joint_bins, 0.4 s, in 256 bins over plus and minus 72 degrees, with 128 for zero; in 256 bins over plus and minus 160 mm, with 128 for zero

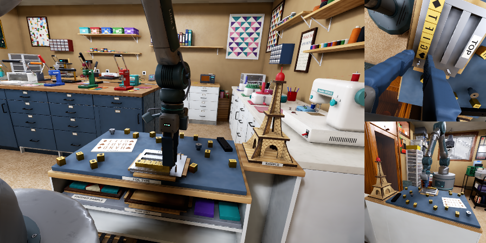R joints 5 33 121 -2 28 74, 475 -42 61, -4 -1 -100, 97 22 -4, 24. Torso joints 206. Base. Camera 11 -259 340, 89 35 -30, 38 -92 3

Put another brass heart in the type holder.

120 123 131 130 129 153 82 128 128 128 128
